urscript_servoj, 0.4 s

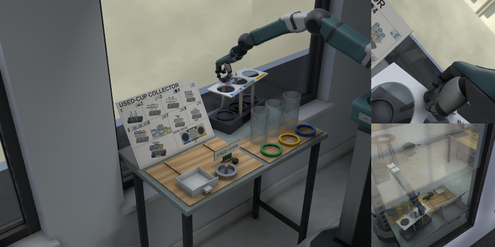R joints 85 59 62 22 0, 138 -745 224, 0 0 -100, 9 -100 0, 11, tips 6 28 123, 16 62 125, 7 45 70. Torso joints 734. Base. Camera 1557 540 1077, -58 -64 -50, -73 68 -3
servoj([1.4871, 1.0267, 1.0785, 0.3875, -0.0032])
rq_move(227)
set_thumb([0.006, 0.028, 0.123])
set_index([0.016, 0.062, 0.125])
set_middle([0.007, 0.045, 0.070])
set_torso([0.734])
set_base([0.000, 0.000, 0.0000])

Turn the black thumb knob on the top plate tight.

servoj([1.4912, 1.0247, 1.0800, 0.3903, -0.0010])
rq_move(218)
set_thumb([0.002, 0.027, 0.124])
set_index([0.028, 0.064, 0.125])
set_middle([0.007, 0.045, 0.069])
set_base([0.000, 0.000, -0.0003])
